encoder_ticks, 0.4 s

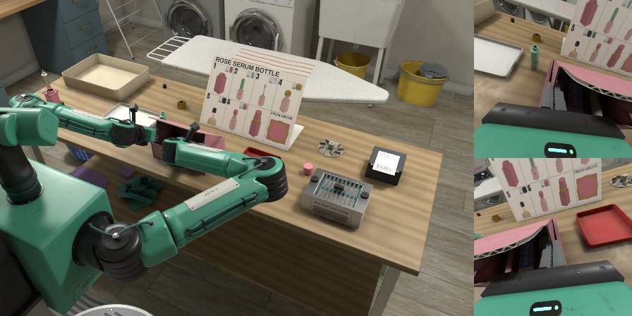R joints 97 34 -106 117 -151 77 103, 658 -106 117, 86 0 -52, -5 -100 -7, 2. L joints 87 35 -94 117 26 -82 95, 658 100 116, 85 1 -52, 6 -100 7, 2. Torso joints 517. Base. Camera -312 -745 1045, 68 35 -65, 46 -89 -1
3149,2437,842,3385,324,2926,3216,2,3033,2443,976,3380,2339,1114,3129,2,517,0,0,2048

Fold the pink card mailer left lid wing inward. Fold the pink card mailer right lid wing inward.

3132,2436,828,3396,258,2942,3244,0,3022,2445,956,3391,2282,1115,3158,0,517,0,0,2048
